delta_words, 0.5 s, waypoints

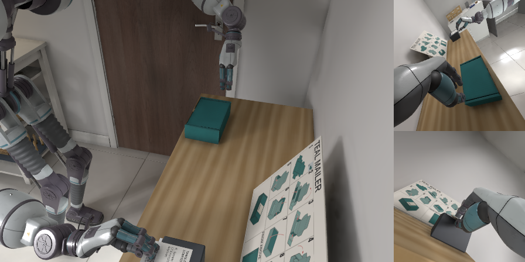R -107 718 454, 89 38 -23, 37 -92 -9, 1, tips 22 51 153, 30 72 155, 6 72 154. L 124 633 1158, 1 100 0, 8 0 100, 23, tips 21 -36 153, 30 -80 154, 6 -80 154. Base. Camera 1593, 1 60 80, 100 -2 0

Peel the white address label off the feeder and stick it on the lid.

R right 0 close 1t501508497i500491497m500496499 L close 1t500499499i500500500m500500500 B500500500
